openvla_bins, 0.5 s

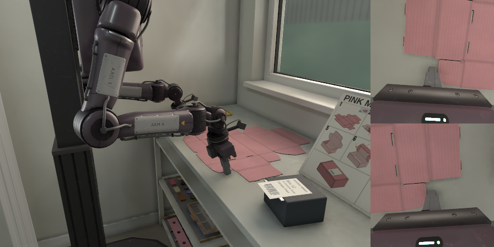R 143 161 942, 27 88 39, 35 29 -89, 0. L 8 44 1295, 27 88 39, 35 29 -89, 0. Base. Camera 477, -3 -95 -32

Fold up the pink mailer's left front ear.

126 127 135 128 128 128 0 131 129 120 128 128 128 0 128 128 128
